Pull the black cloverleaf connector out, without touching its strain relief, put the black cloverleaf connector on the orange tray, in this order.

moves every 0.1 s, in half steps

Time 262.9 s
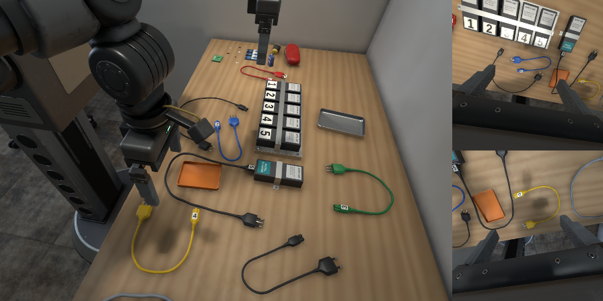C549 R471594313500600500481500402110e432520267 L521575393500600500481500402110e476504439

L500500500500500500460
R498500488 L498510492500500500460
R493500470e473490487 L496526480500500500460
R490500451e457480482 L493546461499500498460
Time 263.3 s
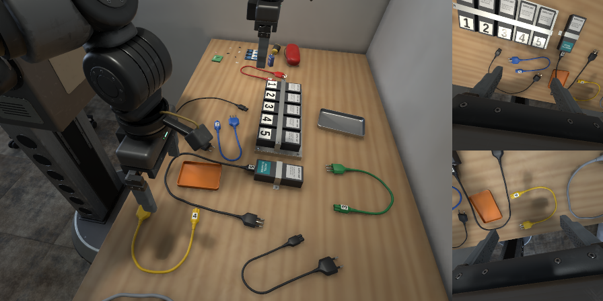C549 R470594309500600500481500402110e429519266 L521579390500600500481500402079e477505438

R488500439e449478481 L488566443500500496460
R489500440e452482482 L485580433499500494470
R491498448e459486487 L486584431499502494500
R493498465e474490493 L489582431499502494500
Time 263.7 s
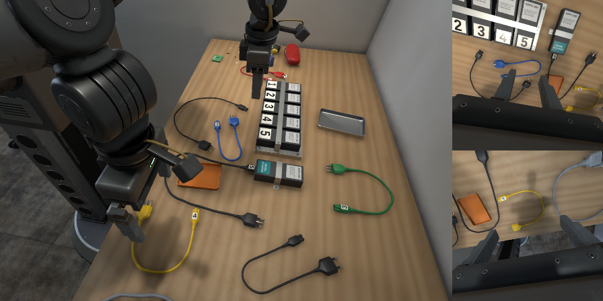C549 R468594297500600500481500402110e419515262 L518597376504600500481501402041e481515430

L489584431496502493500
R499500498 L488582434496500493500e511568453
L488586434498500492500e506576447
L491586437498502492500e502582444
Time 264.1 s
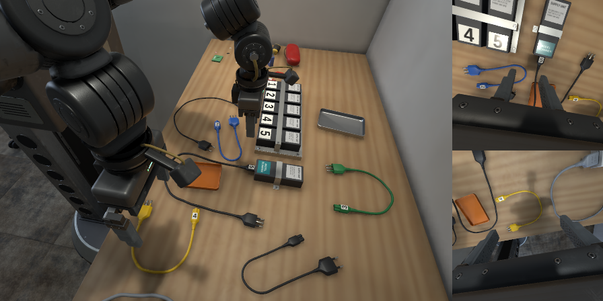C549 R468594296500600500481500402110e418515262 L516615361509600499480500402041e483529418

L492588441499502494500e494578446
L495576457498500496500e493566456
L499560476498500496500e499554476
L503536492e503532492
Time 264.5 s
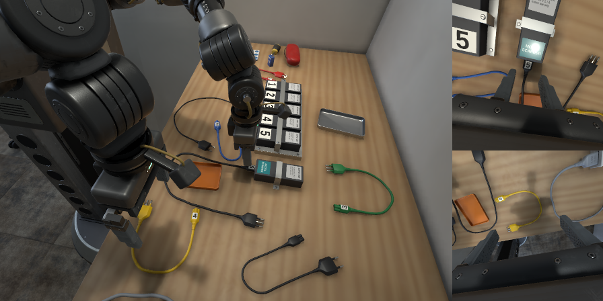C549 R468595296500600500481500402110e418515262 L515630353512599498480500402041e482544409

Le503512501
hold
hold
L500502500
L503516501
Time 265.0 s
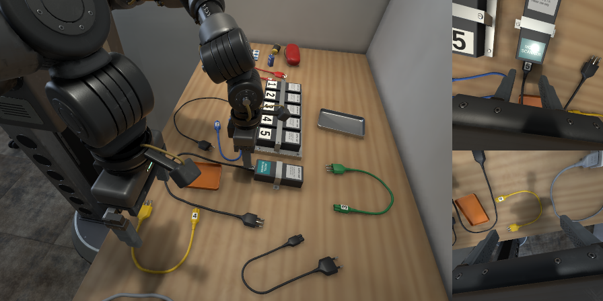C549 R468594296500600500481500402110e418515262 L515631353512599498480500402041e482546409

L506532499
L506544499
L506546499500500500490e504544495
L504536500e503538496
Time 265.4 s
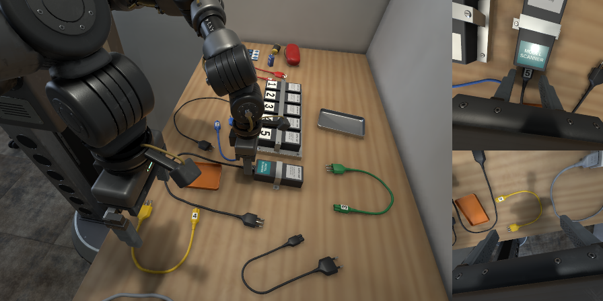C549 R468594296500600500481500402110e418515262 L516639353512599498480500402041e482553408

L503524501
L502512499
L500502500
hold
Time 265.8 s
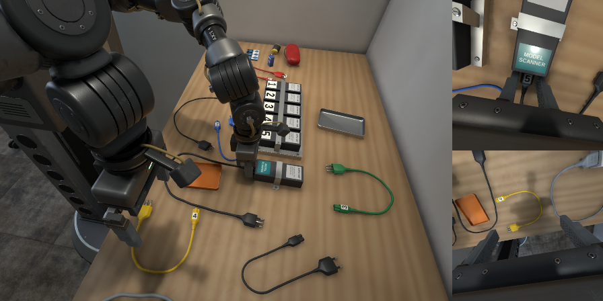C549 R468594296500600500481500402110e418515262 L517643353512599498480500402031e482556407

L500500500500500500468
hold
hold
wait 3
L494500501
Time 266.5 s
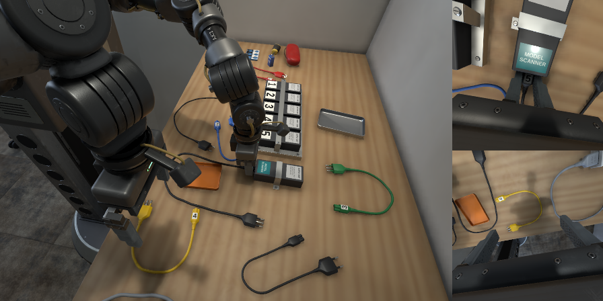C549 R468594296500600500481500402110e418515262 L517643353512599498480500402020e482556407

L486500503
L480500504
L471498504
L461492507
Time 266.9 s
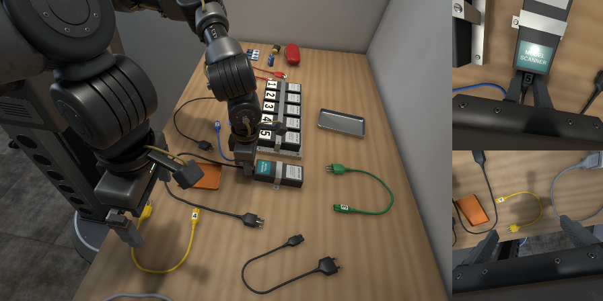C549 R468595296500600500481500402110e418515262 L515643353514599497480500402020e484555409

L457484509
L479474507
L495472503
L500482500
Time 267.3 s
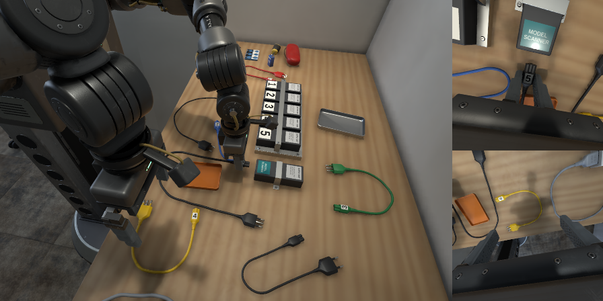C549 R468594296500600500481500402110e418515262 L509638354512599497480500402020e485552412

hold
hold
L496482500500504500500
L492464497500510500500
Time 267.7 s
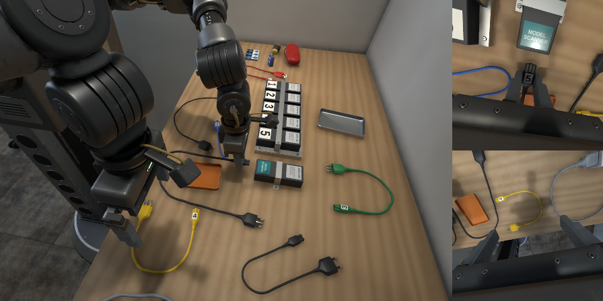C549 R468594296500600500481500402110e418515262 L509636354512599497479500402020e485550412

L481452494500526500500
L469448492500540500500
L463452490501548502500e494452510
L457458487501552502500
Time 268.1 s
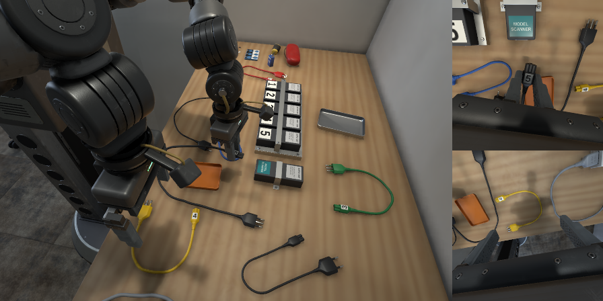C549 R468594296500600500481500402110e418515262 L503625352511599494454500411020e484541414

L445462482500552500500
L431462476500546500500
L416470474501530502500
L410486475501514502500
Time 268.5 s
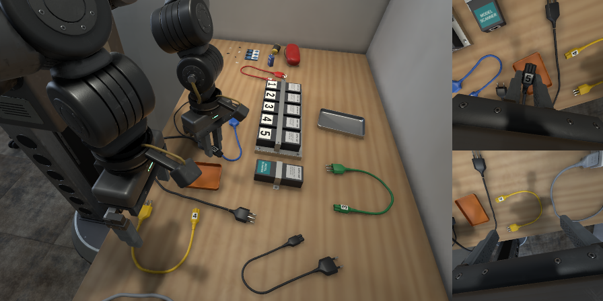C549 R468594296500600500481500402110e418515262 L489618347509599492428500431020e481534413

L430522483500490500500e487512475
L455558492500470500500e496540475
L492576506499460503500e510556488
L520578517499460503500e516556501
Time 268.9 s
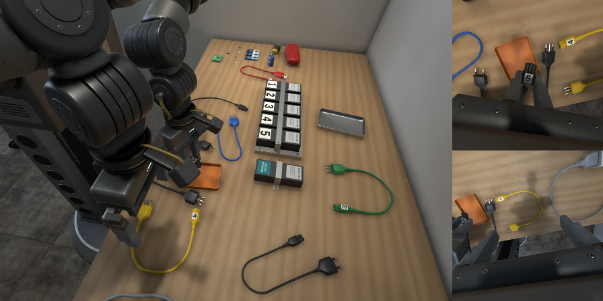C549 R468594296500600500481500402110e418515262 L479627346510599493441500420020e480541408

L525560518500474500500
L515542510
L506520503
hold
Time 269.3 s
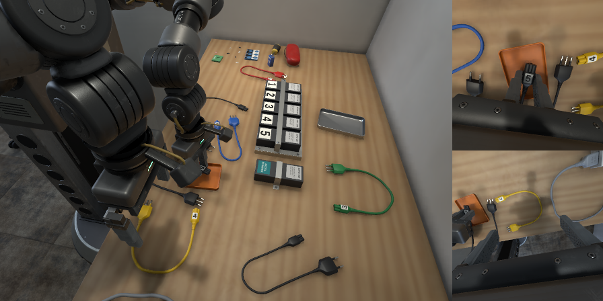C549 R468594296500600500481500402110e418515262 L483637348510599494450500413020e482548409

hold
hold
L503514501
L504530503
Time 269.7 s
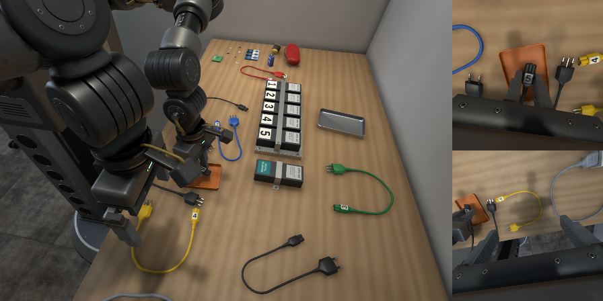C549 R468594296500600500481500402110e418515262 L483640348510599494450500413020e482549409

L503530501
L500522500
L500512500
hold
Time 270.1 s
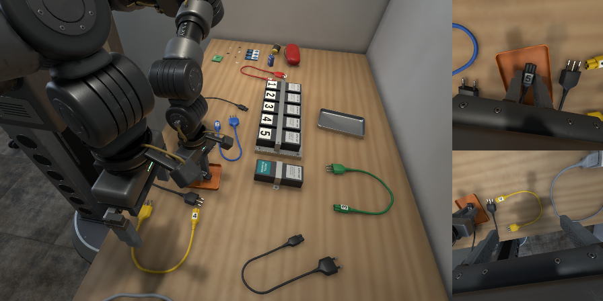C549 R468594296500600500481500402110e418515262 L483644348510599494450500413020e483553408

hold
hold
L500500500500498500516
hold
hold
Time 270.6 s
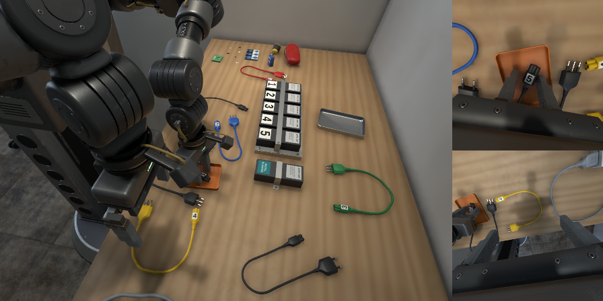C549 R468594296500600500481500402110e418515262 L483644348510599494451500413036e483553408

hold
L498490501
L498476501
L501454502
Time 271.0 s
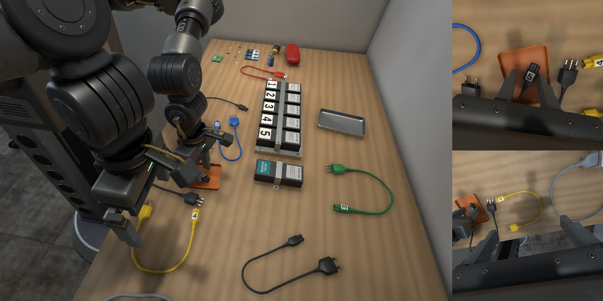C549 R468594296500600500481500402110e418515262 L483640348510599494451500413036e483551409

L503430505
L506418506
L506416508e495438516
L506426506
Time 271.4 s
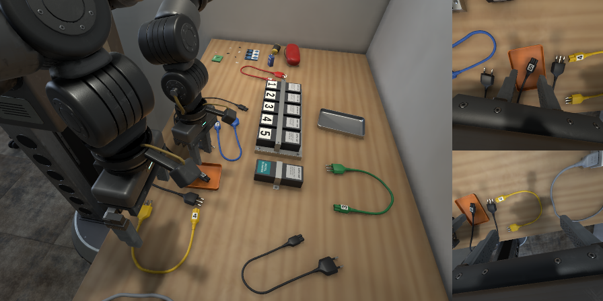C549 R468594296500600500481500402110e418515262 L485623350511599494451500413036e482540412

L503448505
L502472504e492468506
L501488502e495480503
hold
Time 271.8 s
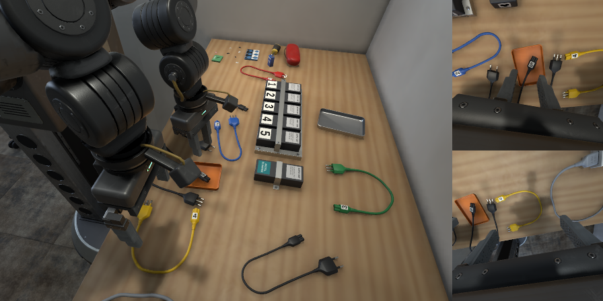C549 R468594296500600500481500402110e418515262 L485617350510599494451500413036e481533413

hold
hold
hold
L500500500
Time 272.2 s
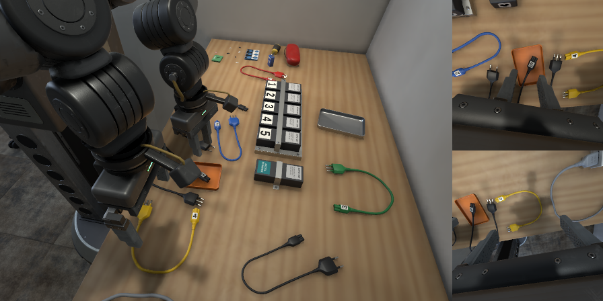C549 R468594296500600500481500402110e418515262 L485617350510599494451500413036e481533413

hold
hold
hold
hold
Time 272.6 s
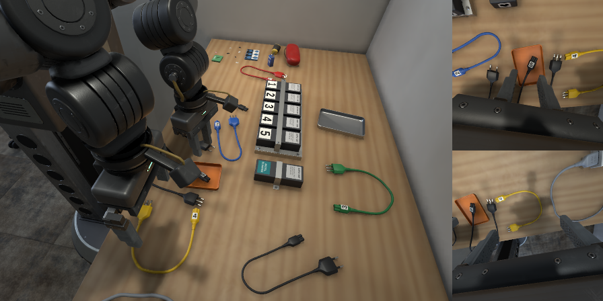C549 R468594296500600500481500402110e418515262 L485617350510599494451500413036e481533413

done
